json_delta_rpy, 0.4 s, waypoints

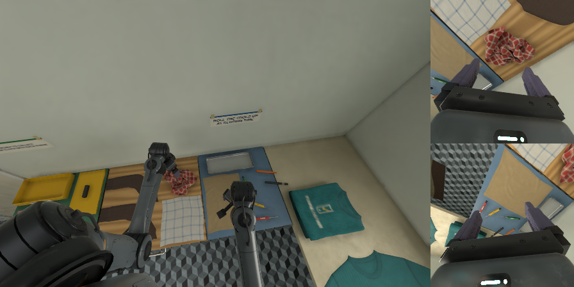R 385 73 325, 0 0 -100, 0 100 0, 94. L 325 457 250, 0 0 -100, 0 100 0, 94. Base. Head 40 57. Camera 213 45 1062, 41 35 -84, 64 -77 0

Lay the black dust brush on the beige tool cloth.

{"right": {"position": {"x": 0.2, "y": 0.3, "z": 0.3}, "rotation": {"roll": 0.1, "pitch": 0.0, "yaw": 0.0}}, "left": {"position": {"x": 0.3, "y": 0.4, "z": 0.1}, "rotation": {"roll": 0.1, "pitch": 0.1, "yaw": 0.0}}, "base": {"forward": 77.8, "left": -48.0, "turn_left": 14.6}}
